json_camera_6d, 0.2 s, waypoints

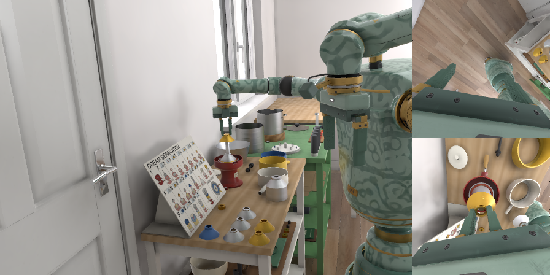R 92 -23 1787, 8 97 24, 100 -9 2, 25. L 277 27 794, 8 97 24, -16 -22 96, 110. Base. Camera 662, -8 -97 -24
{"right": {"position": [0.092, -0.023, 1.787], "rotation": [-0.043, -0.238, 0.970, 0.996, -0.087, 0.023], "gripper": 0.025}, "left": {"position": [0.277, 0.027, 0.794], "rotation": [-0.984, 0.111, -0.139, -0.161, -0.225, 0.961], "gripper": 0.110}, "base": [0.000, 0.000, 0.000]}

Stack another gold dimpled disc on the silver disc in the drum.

{"right": {"position": [0.093, -0.015, 1.788], "rotation": [-0.034, -0.231, 0.972, 0.996, -0.085, 0.014], "gripper": 0.000}, "left": {"position": [0.277, 0.027, 0.793], "rotation": [-0.984, 0.112, -0.139, -0.161, -0.225, 0.961], "gripper": 0.110}, "base": [0.000, 0.000, 0.000]}
